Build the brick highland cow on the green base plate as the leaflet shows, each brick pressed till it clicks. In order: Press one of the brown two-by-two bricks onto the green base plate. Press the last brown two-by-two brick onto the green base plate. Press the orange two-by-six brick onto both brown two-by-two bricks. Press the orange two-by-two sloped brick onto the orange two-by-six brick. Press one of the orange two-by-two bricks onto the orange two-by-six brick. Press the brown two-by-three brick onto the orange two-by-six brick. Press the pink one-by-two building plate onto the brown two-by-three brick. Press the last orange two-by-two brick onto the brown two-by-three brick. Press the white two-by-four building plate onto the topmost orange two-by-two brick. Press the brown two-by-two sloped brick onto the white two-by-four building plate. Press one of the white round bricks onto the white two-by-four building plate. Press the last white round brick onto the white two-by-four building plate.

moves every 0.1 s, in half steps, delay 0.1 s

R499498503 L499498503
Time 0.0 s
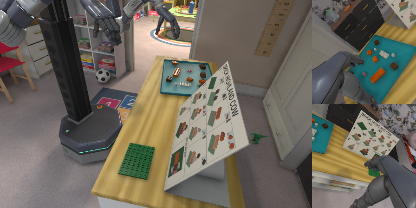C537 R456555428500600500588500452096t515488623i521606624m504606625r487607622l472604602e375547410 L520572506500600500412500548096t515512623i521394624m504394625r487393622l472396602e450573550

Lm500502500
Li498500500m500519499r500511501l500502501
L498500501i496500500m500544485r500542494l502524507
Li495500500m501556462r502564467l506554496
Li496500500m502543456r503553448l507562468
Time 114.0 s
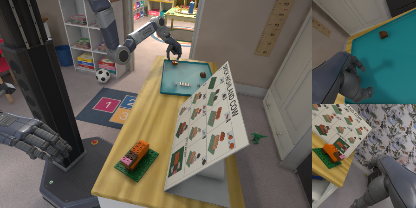C537 R439595320542590486589456486096t515488623i521606624m504606625r487607622l472604602e333514316 L537611524500600498404500470027t515483624i516424625m506456574r490460566l479461560e466584466

L520516581503490501500
L513524555503492501500
L507528532
L501518513502498499500
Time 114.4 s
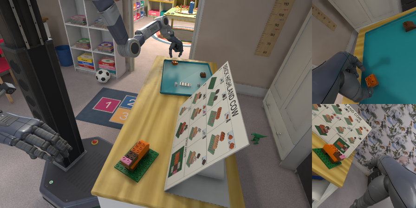C537 R439595320542590486589456486096t515488623i521606624m504606625r487607622l472604602e333514316 L541616539499600499407499464027t515483624i516424625m506456574r490460566l479461560e472580473

L499504503
hold
hold
hold
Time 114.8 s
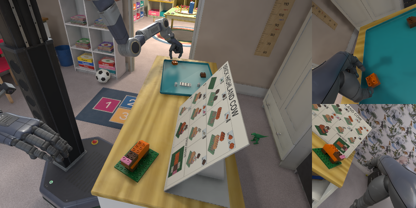C537 R439595320542590486589456486096t515488623i521606624m504606625r487607622l472604602e333514316 L541617540500600500407500464027t515483624i516424625m506456574r490460566l479461560e472580473

hold
hold
L497500499
hold
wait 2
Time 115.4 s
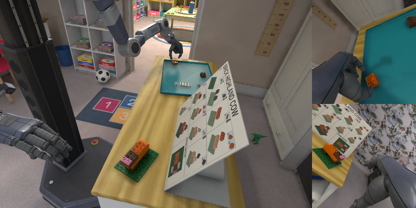C537 R439595320542590486589456486096t515488623i521606624m504606625r487607622l472604602e333514316 L541617540500600500407500464027t515483624i516424625m506456574r490460566l479461560e472581472

L499510503
L497520503
L497528503501498497500
L497530503t500496500i500503500
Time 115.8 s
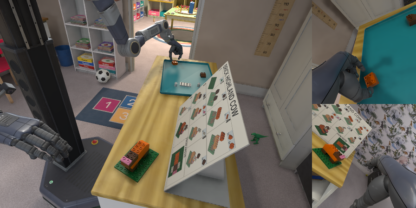C537 R439595320542590486589456486096t515488623i521606624m504606625r487607622l472604602e333514316 L541621540500600500407500463027t515483624i516424625m506456574r490460566l479461560e471581472

L498526501t500495500
L498516501i500503500
L498508501t500496500i500503500
Lt500497500
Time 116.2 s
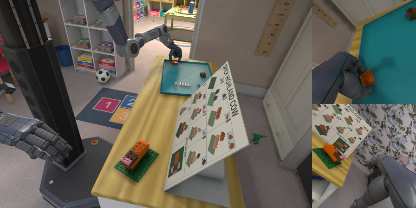C537 R439595320542590486589456486096t515488623i521606624m504606625r487607622l472604602e333514316 L541625540501600500407501463021t515478624i516427625m506456574r490460566l479461560e470581472

Lt499497500i499503500
Lt499497500
Lt500497500i500503500
L500494500t500497500i500503500
L500478500t500501500i500499500
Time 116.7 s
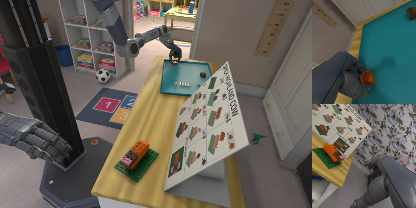C537 R439595320542590486589456486096t515488623i521606624m504606625r487607622l472604602e333514316 L541625540501600500407501463016t515474624i515430625m506456574r490460566l479461560e470581472

L499458498t501493499i501506499m500500499r500500499l500500499
L493440483500502500500t502486496i502514497m500500497r500500497l500500497
L487432464500506500500t502481494i502519495l501500497
L480446434498510501500m500500497r500500497
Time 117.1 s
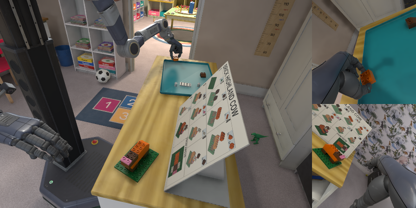C537 R439595320542590486589456486096t515488623i521606624m504606625r487607622l472604602e333514316 L540613536501600501406501465014t515472624i515431625m506456572r490460564l479461557e470582470

L474464409498512501500t501482495i502519495m500500497r500500497l501499498
L471480397500514500500m500500497l500500498
L471490393498514501500m500500497r500500497l500500498
L471494393498514501500m500500497r500500497l500500498
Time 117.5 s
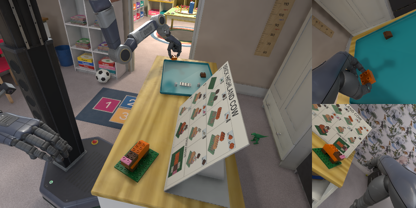C537 R439595320542590486589456486096t515488623i521606624m504606625r487607622l472604602e333514316 L535608515501600500403501474014t515473624i515432625m507456568r490460561l479460555e458587462

L472494394498514501500
L472494394498514501500m500500497r500499497l500499498
L469494393498514501500
L469494393498514501500m500500497l500499498
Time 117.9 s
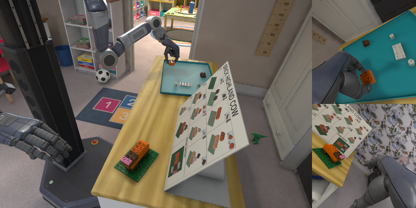C537 R439595320542590486589456486096t515488623i521606624m504606625r487607622l472604602e333514316 L529606491501600500401501484014t515473624i515432625m507456565r490459558l479459553e441589457

L472494394498514501500
L473496396498514501500m500499498r499499499
L473494396498516501500
L472494394499516498500
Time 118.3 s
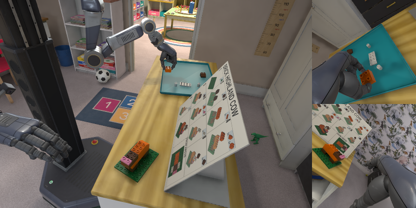C537 R439595320542590486589456486096t515488623i521606624m504606625r487607622l472604602e333514316 L522605467500600500400500495014t515473624i515432625m507455563r490458557l478459552e428589458

L472494394499514498500r500499499l500499499
L472494394498514501500
L473494396498514501500
L471494397498514501500
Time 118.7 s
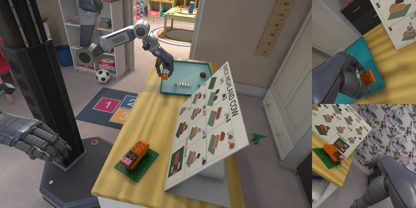C537 R439595320542590486589456486096t515488623i521606624m504606625r487607622l472604602e333514316 L516604443501600500400501506014t515473624i515432625m507455563r490458556l478458551e423587463

L471494397498514501500
L473494396498514501500
L472494394500514500500
L474492394500514500500
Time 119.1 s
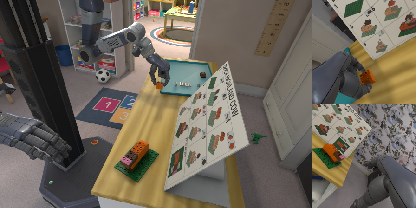C537 R439595320542590486589456486096t515488623i521606624m504606625r487607622l472604602e333514316 L510602419501600500401501517014t515473624i515432625m507455563r490458556l478458551e428588465

L473494396498514501500
L473494396498514501500
L473492396500514500500
L471492397500514500500
